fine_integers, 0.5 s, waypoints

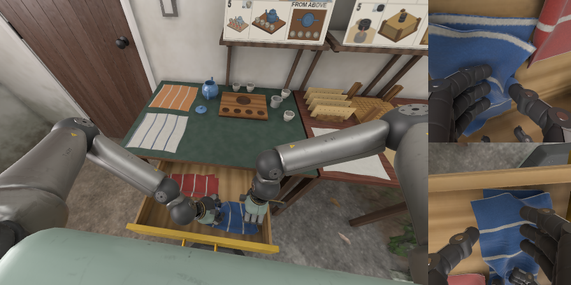R 324 -112 722, 0 0 -100, -100 0 0, 48, tips 0 -34 145, 23 32 146, 0 32 147, -23 32 147. L 318 19 691, 32 -41 -85, 93 -2 35, 20, tips 0 20 145, 23 -18 147, 0 -18 146, -23 -18 147. Base. Camera 129 10 1375, 62 8 -78, 13 -99 0
32398,-11173,72190,22237,-22128,20,4765,0,-3354,14498,2303,3170,14624,0,3180,14686,-2303,3195,14651,31811,1895,69135,19190,17449,-623,2047,0,1986,14510,2303,-1765,14674,0,-1831,14645,-2303,-1769,14680,0,0,0

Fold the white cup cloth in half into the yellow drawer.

32404,-11185,72190,22242,-22129,13,4824,0,-3413,14492,2303,3182,14617,0,3192,14679,-2303,3208,14645,31383,2007,69722,19197,17439,-628,2255,0,2068,14488,2303,-1834,14651,0,-1887,14662,-2303,-1911,14689,6,-3,4
